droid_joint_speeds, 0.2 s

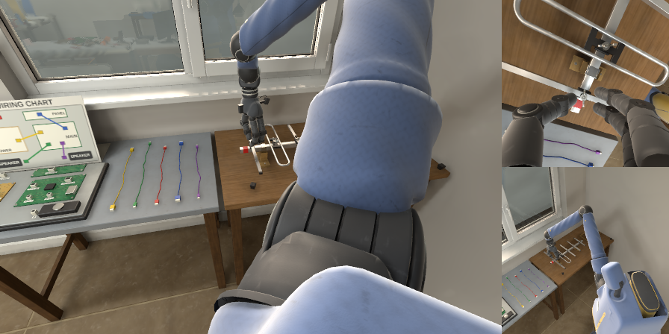R joints -6 125 -32 105 -48 28 -42, 456 -808 124, -7 5 -100, -84 54 9, 28, tips 0 -26 176, 15 25 178, -15 25 178. Torso joints 588. Base. Head -63 40. Camera 93 -85 654, 35 -68 -65, -89 -45 0

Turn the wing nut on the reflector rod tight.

[-0.01, 0.00, 0.01, -0.01, 0.00, 0.00, 0.00, 0.80, 0.000, 0.000, 0.000, 0.000, 0.000, 0.000, 0.000, 0.000, 0.000, 0.000, 0.000, 0.000, 0.00, 0.00, 0.00]
